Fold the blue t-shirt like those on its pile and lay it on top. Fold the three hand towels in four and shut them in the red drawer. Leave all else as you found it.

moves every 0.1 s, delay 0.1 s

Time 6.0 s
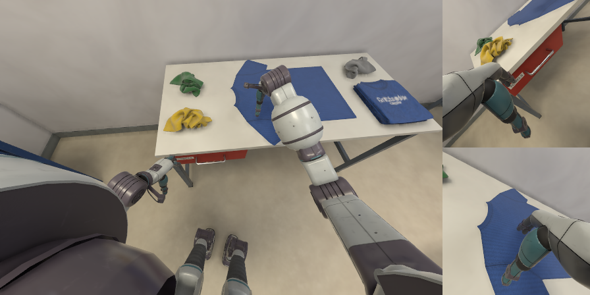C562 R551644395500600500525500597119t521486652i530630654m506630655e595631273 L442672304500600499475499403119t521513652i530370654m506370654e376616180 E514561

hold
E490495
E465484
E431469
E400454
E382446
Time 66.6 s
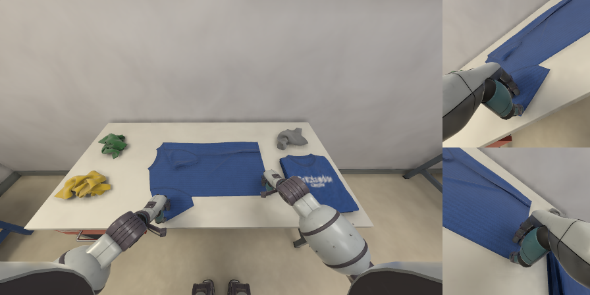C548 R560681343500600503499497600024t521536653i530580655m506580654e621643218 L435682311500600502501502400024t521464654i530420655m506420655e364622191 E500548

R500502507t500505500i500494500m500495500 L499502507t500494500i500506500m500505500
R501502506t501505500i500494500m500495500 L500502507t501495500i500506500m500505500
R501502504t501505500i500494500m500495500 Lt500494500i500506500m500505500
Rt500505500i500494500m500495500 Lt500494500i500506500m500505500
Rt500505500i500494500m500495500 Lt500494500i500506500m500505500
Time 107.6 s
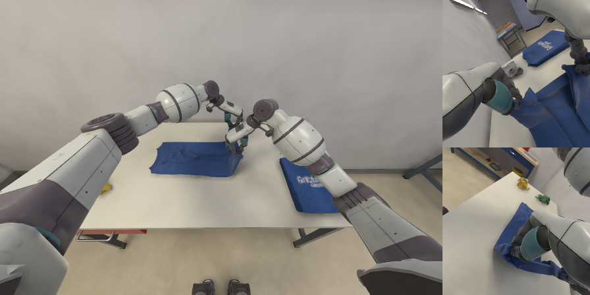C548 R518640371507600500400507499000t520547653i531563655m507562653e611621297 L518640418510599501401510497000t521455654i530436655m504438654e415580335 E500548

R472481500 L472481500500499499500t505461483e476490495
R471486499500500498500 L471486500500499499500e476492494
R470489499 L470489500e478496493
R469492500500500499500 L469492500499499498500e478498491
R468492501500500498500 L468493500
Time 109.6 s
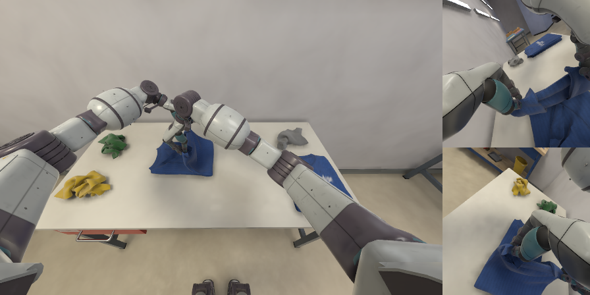C548 R452638370522598500402522499000t520547653i531563655m507562653e559612324 L451638418520598502403521490000t521455654i530436655m504438654e376581314 E500548

R475522500501500499500 L475522500501499499500e495507492
R476524499501500499500 L476523499501499499500e496507493
R475523499501500499500 L476524499500499499500e498508494
R475523499500500498500e478497501 L476525499500499499500e500509496
R475523500e482487507 L475523500500499499500
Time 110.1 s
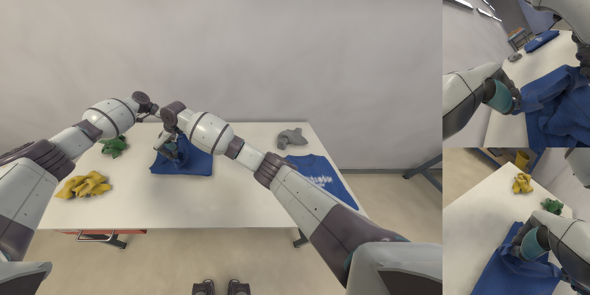C548 R438651370525597500403525499000t520547653i531563655m507562653e547613323 L438650417523597503403523488000t521455654i530436655m504438654e375586310 E500548

R475521501501500499500e485479511 L475522500500499499500
R475522499501500499500e484478512 L475521500500499499500
R474521498500500499500e480478511 L475522499500499499500
R474520499500500499500e477478509 L473521500
R474519500e474478507 L473520500501499500500
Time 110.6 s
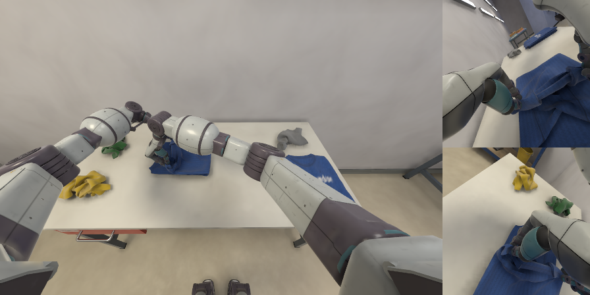C548 R424663370529596500404529499000t520548653i531563655m507562653e536603328 L424662417526597503404526487000t521455654i530436655m504438654e376591309 E500548

R475519500500500499500e473479505 L474520500501499499500
R480517499e476484503 L480517499
R485512500e483493499 L486512499
R493504501 L492504501
hold
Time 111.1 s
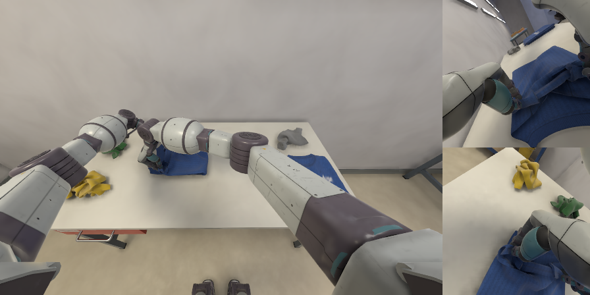C548 R413672370532595500405532499000t520548653i531563655m507562653e522594330 L413671417528596504405528486000t521455654i530436655m504438654e380594310 E500548

R501501499
hold
hold
hold
hold
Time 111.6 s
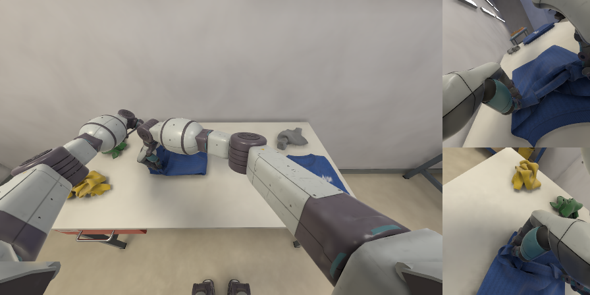C548 R412672370531595500405531499000t520548653i531563655m507562653e522594329 L412672417527596504405527486000t521455654i530436655m504438654e380594311 E500548

hold
hold
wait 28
R499503500 L499503500
R498506501 L498506501
R498507501 L498508501
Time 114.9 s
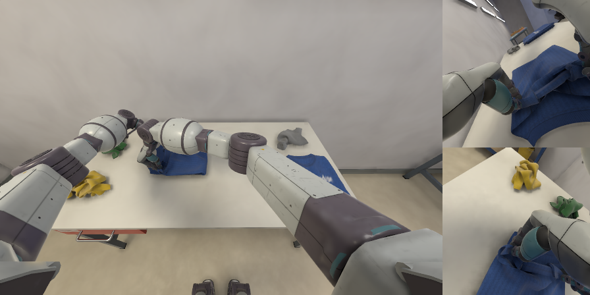C548 R412673370531595500405531499000t520548653i531563655m507562653e521594329 L411672417527596504405527486000t521455654i530436655m504438654e380594311 E500548

R498506501 L498507502
R498504500
L499501500
hold
hold
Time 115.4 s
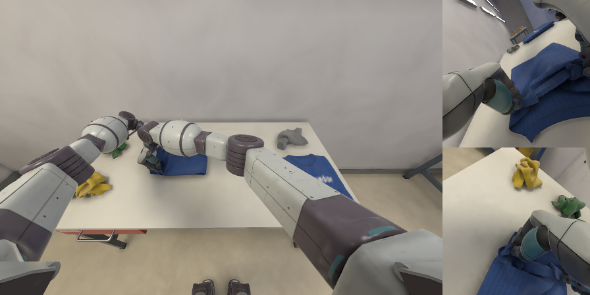C548 R411675370531595500405531499000t520548653i531563655m507562653e520595328 L411675417527596504405527486000t521455654i530436655m504438654e383594312 E500548

L500501500
hold
L500501501
hold
hold
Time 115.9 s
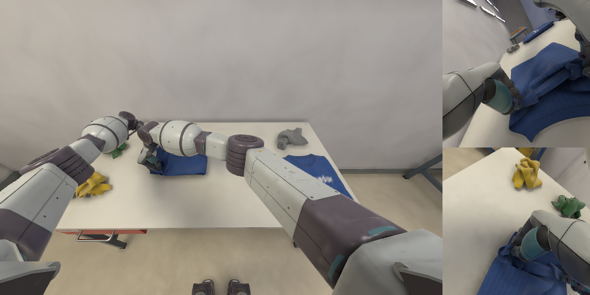C548 R411676370531595500405531499000t520547653i531563655m507562653e520595328 L411675417527596504405527486000t521455654i530436655m504438654e383595312 E500548

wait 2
Rt505532486i497478490m499493496 Lt504466485i499524489m503509495
R500500500500500501500t503514494i498495496m499505499 L500501500499500501500t502484493i500504497m502496498
Rt502492499i499514500m499518500 Lt500506499i500486500m501482501
R500500501500500501500t501483500i499520500 L500500500500500501500t500514500i500480500m500485500
R499500500500500502500t502479502i499522500m500519502 L499499500500500502500t500518501i500480499m500482501
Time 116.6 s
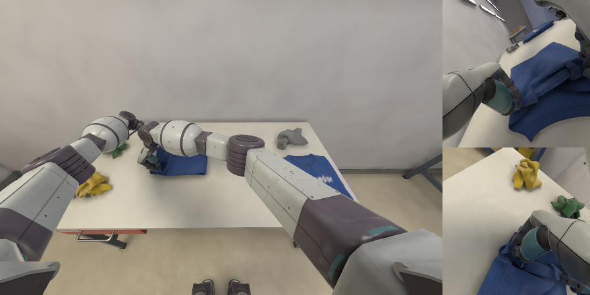C548 R411675370530595500405530499000t520549652i530567655m506568653e520596328 L411675417526596503405526486002t522454652i530432655m506430654e383594313 E500548

Rt500487501i500512499m500509501 Lt500512500i500489499m500491500
Rt500496501i500503500 Lt500504500i500497499
Li500501500
Rt500501500 Lt500499500
Ri500499500 Lt500499500
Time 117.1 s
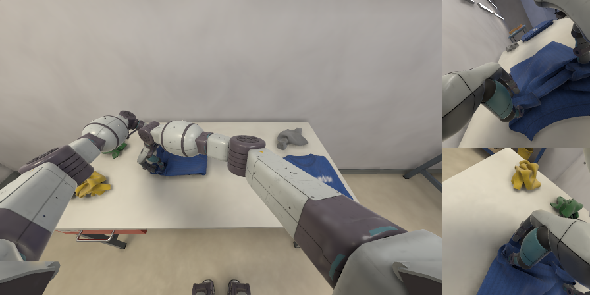C548 R411675370528596500404528499035t521530654i530586655m506585654e521596328 L410675417524597503404525486035t522470653i530414654m506414654e382594313 E500548

hold
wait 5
R496501500500500503500 L496500500499500503500
R492501500500500507500 L491501500499500507500
R487501500500500511500 L486501500499499510500
R482501500500501513500e505510496 L482500500498500512500
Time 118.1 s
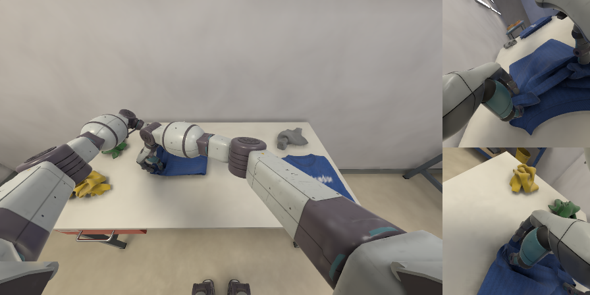C548 R408676370522598500402522499034t522531653i530585655m506585654e522598328 L407676417518598502403518485034t522469653i530415654m506414654e382593313 E500548

R477500500500502511500e498500499 L479498500498500511500
R475497500501502509500e492495500 L477496500499500509500
R480494499501504507500e497498500 L478494500499499506500
R489490498500506505500 L482490500499498504500
R498484495500508504500 L487484499500497503500
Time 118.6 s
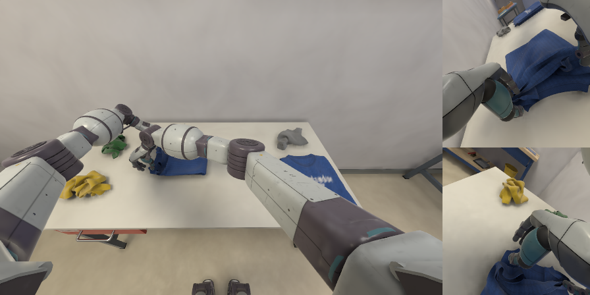C548 R396674370505600500400505504034t522531653i530585655m506585654e521599327 L396674417502600500401502484034t522469653i530415654m506414654e379588313 E500548

R502478492501508504500 L491478499500496501500
R504478491501507502500 L494478499500496500500
R503484492500505501500 L497484499
R501492495499503501500 L498492499500499500500
hold
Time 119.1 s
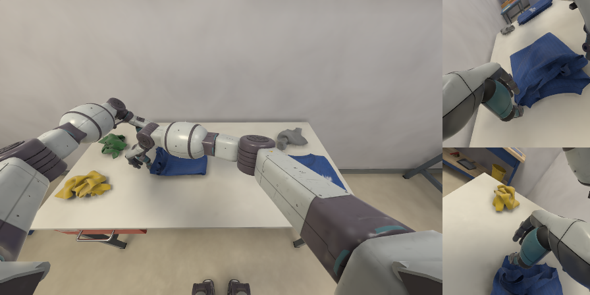C548 R397665366500600500401500516034t522531653i530585655m506585654e529597330 L391664417500600500402500479034t522469653i530415654m506414654e371583309 E500548

hold
hold
R508500502500499501500t500499500i500502500m500502500
R517501503500498501500t500495500i500505500m500505500
R525503505500497502500m500505500e527503503
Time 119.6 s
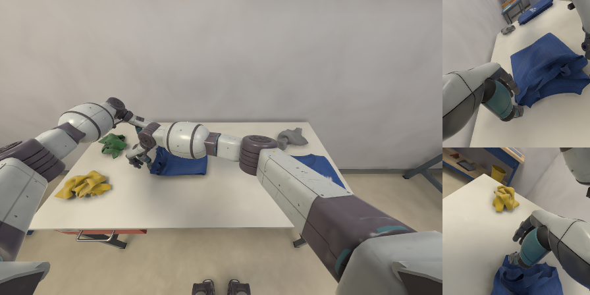C548 R399665366500600500401500516035t521530653i530586655m506586654e532598330 L391664417500600500402500478034t522469653i530415654m506414654e371583308 E500548

R527504505501496504500e530505503
R525507505500497504500 Le499496501
R520510504500497503500
R514514503500497503500
R511521501500498502500
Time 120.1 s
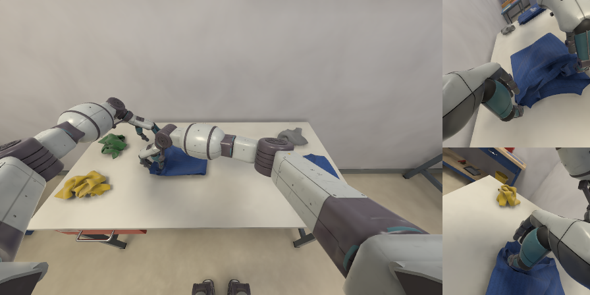C548 R411668369493600501401493510044t521526653i530590655m506590654e545601330 L391664417500600500402500478034t522469653i530415654m506414654e370582308 E500548

R507522501
R503517502500499501500
R501510500
hold
hold
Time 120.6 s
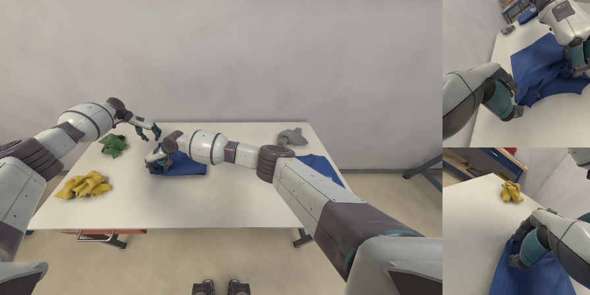C548 R414677369491600500401491508044t521526653i530590655m506590654e547607327 L391664417500600500402500478034t522469653i530415654m506414654e370582308 E500548

hold
hold
hold
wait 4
Rt500505500i500495500m500497500
Rt500507500i500494500m500495500
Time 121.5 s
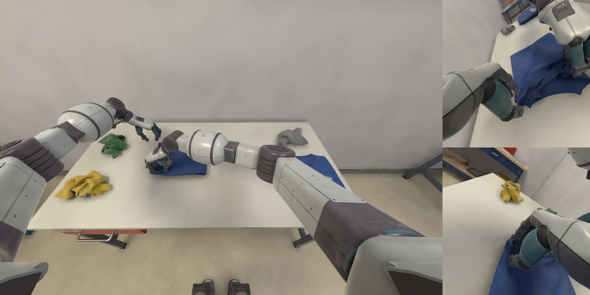C548 R414676369491600500401491508044t521526653i530590655m506590654e547607327 L391664417500600500402500478034t522469653i530415654m506414654e370582309 E500548

Ri500493500
Rt500505500i500493500m500495500
Rt500504500i500493500m500495500
Rt500504500i500493499m500495500
Rt500504500i500493499m500495500
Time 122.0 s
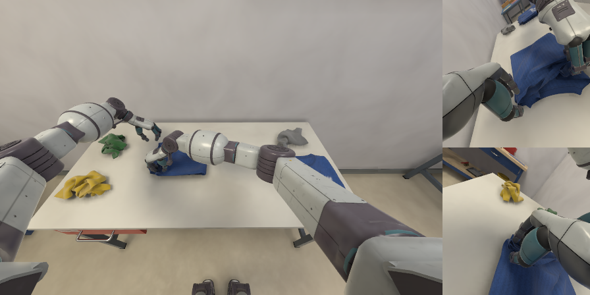C548 R414676369491600500401491508025t522534653i530579655m506582654e547607327 L391664417500600500402500478034t522469653i530415654m506414654e370582309 E500548

Rt500504500i500494500m500495500
Rt500505500m500495500
Rt500505500i500495500m500495500
Rt500505500i500494500m500495500
Rt500505500i500494500m500495500
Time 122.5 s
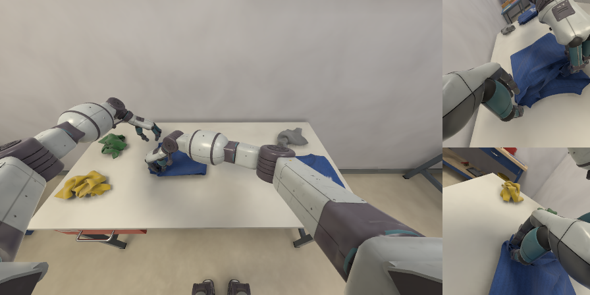C548 R414676369491600500401491508011t522541653i530570655m506575654e547607327 L391664417500600500402500478034t522469653i530415654m506414654e370582309 E500548

Rt500505500i500494500m500495500
Rt500506500i500493499m500495500
Rt500506500m500495500
Rt500508499m500494500
Rt500503499i499497499m500494500
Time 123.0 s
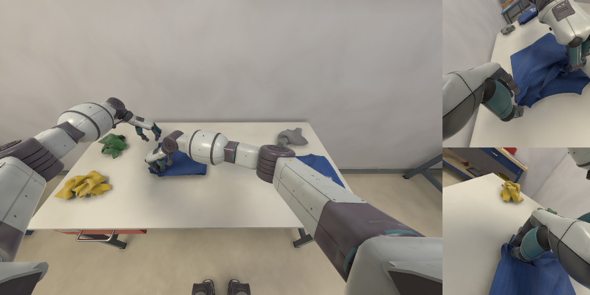C548 R414676369491600500401491508002t522544655i530566656m506568655e547607327 L391664417500600500402500478034t522469653i530415654m506414654e370582309 E500548

Rm500493499
Rt500513496i499491497m500496497
Rt502528491i499483493m501494495
Rt504540484i499475489m501490494
Rt505542481i498472487m501488493
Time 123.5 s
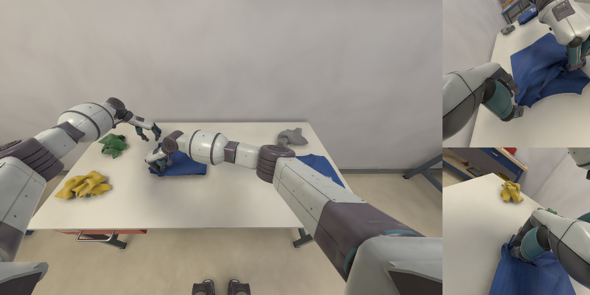C548 R414676369491600500401491508000t522545654i530566656m506565655e547607327 L391664417500600500402500478034t522469653i530415654m506414654e370582309 E500548

hold
hold
hold
Ri497472487m502488494
hold
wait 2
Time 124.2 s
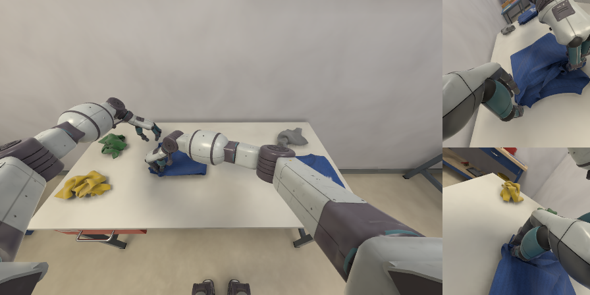C548 R414676369491600500401491508000t522546654i530566656m506565655e547607327 L391664417500600500402500478034t522469653i530415654m506414654e370582309 E500548

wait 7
R497499500500501497500
R495498501499501494500
R491497502499501491500
R488498501499502489500
R486498501499502487500
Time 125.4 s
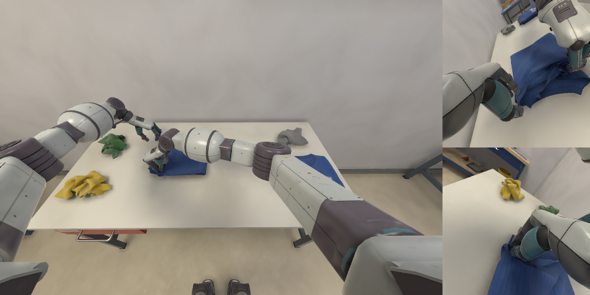C548 R412676369499600499400499509000t522546654i530566656m506565655e542603329 L391664417500600500402500478034t522469653i530415654m506414654e370582309 E500548

R486500501499502487500 L500500500
R486501501499502487500
R487503502499502487500
R486505502499502487500
R485507501499502488500
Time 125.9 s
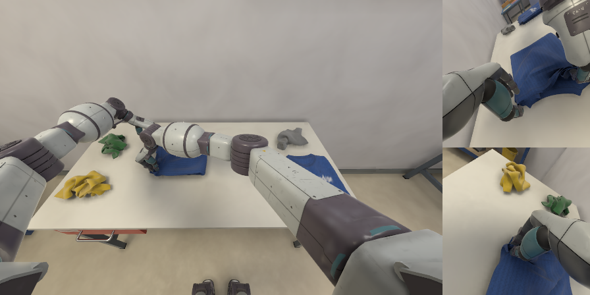C548 R406676370523597496403523512000t522546654i530566656m506565655e521595329 L391664417500600500402500478034t522469653i530415654m506414654e370582309 E500548

R487506501499502490500
R491505500500502493500
R496503500
R499501500501500499500
hold
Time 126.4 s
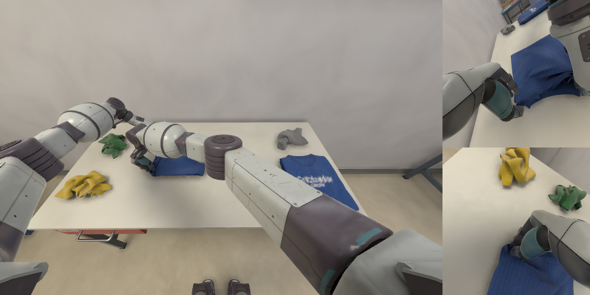C548 R401679370537593493409538515000t522546654i530566656m506565654e503591323 L392664417500600500402500478034t522469653i530415654m506414654e371582309 E500548

hold
hold
hold
hold
hold
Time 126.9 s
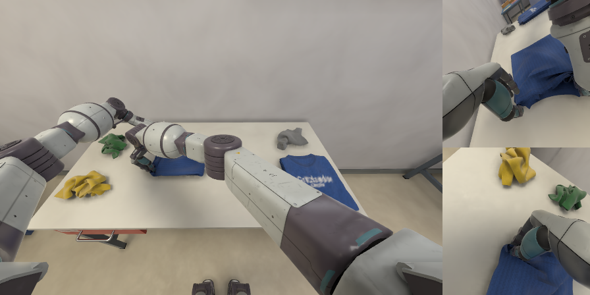C548 R401679370537593494409538515000t522546654i530566656m506565654e502591323 L391664417500600500402500478034t522469653i530415654m506414654e371582309 E500548

hold
R498500500500500502500t504540482i498473487m500489494
R495499500500500504500t503526489i499485493m500497497e505499503
R495499501501500505500t500502496i500505498m500511499
R495499501501500505500t500486499i499516500m500514499
R495500501500500505500t500483500i500517499m500518500
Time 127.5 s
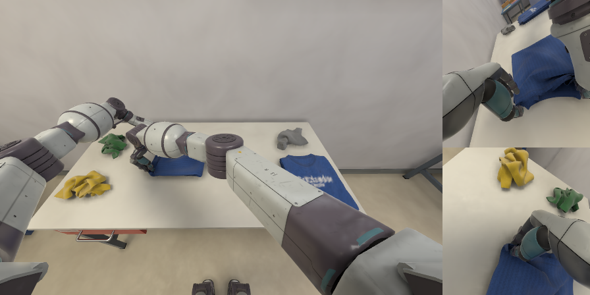C548 R399678370533594495407534515001t522547653i530567655m506569654e504591324 L391664417500600500402500478034t522469653i530415654m506414654e370582308 E500548

R495499500500500504500t500482501i500517500
R497499500t500493500i500507500m500506501
R499500500501500501500t500499500i500502500
Rt500502500m500499500
Ri500499500m500499500
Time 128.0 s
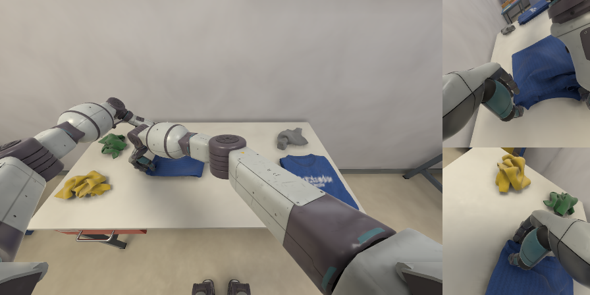C548 R397678370528596495405528516036t522529653i530586655m506586654e506592324 L391664417500600500402500478034t522469653i530415654m506414654e370582309 E500548

hold
hold
hold
R497497500500501503500
R494494500501503507500
R497487499502507509500
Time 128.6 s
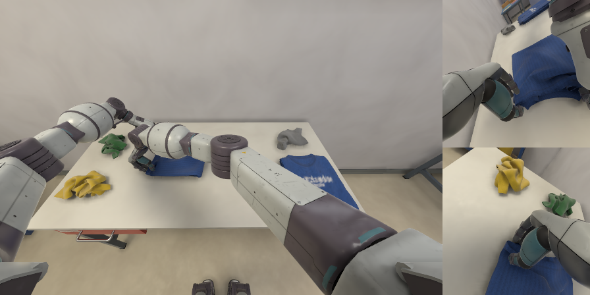C548 R396677370524597496405525517034t522531653i530585655m506585654e507592325 L392664417500600500402500478034t522469653i530415654m506414654e371582309 E500548

R501480497503510510500
R507474493503512509500
R512473488502513508500
R514480486501515506500e538500510
R516489486501516504500
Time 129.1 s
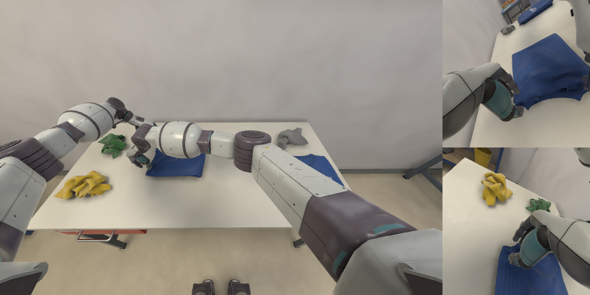C548 R398666367508600498408508538034t521531653i530585655m506585654e526594331 L391664417500600500402500478034t522469653i530415654m506414654e370582309 E500548

R517496486501516502500
R518498487500516501500
R520498487500516500500
R523498487501516499500
R526498487501516499500e520508498
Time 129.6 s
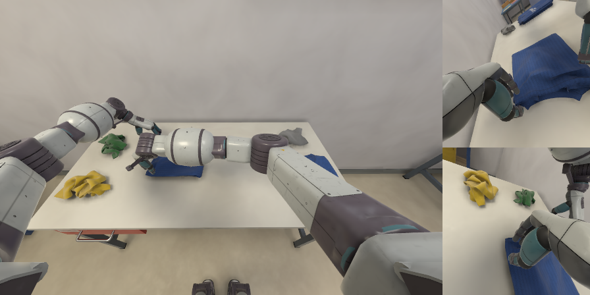C548 R408663359503600497423504564034t522531653i530585655m506585654e540598332 L391664417500600500402500478034t522469653i530415654m506414654e370582308 E500548

R527499486500516500500e521508497
R530499486500517500500e521510496
R533499485501517499500
R535500485501516499500
R536500485500516499500
